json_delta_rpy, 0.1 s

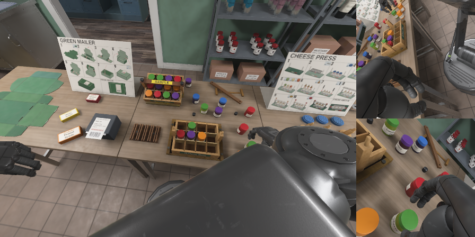R 110 -441 910, 3 -1 -100, 94 -34 3, 46, tips 15 16 125, 23 78 126, 6 77 126, -10 40 66, -21 39 60. L 332 319 1048, 0 0 -100, 33 94 0, 10, tips 15 -34 125, 24 -60 125, 6 -59 125, -10 -40 66, -21 -39 59. Base. Head -27 56. Camera 52 -32 1459, 50 -25 -83, -45 -89 0

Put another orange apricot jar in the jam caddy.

{"right": {"position": {"x": -16.6, "y": -0.7, "z": -0.1}, "rotation": {"roll": -0.1, "pitch": 0.0, "yaw": 1.0}, "grip": 0.49}}
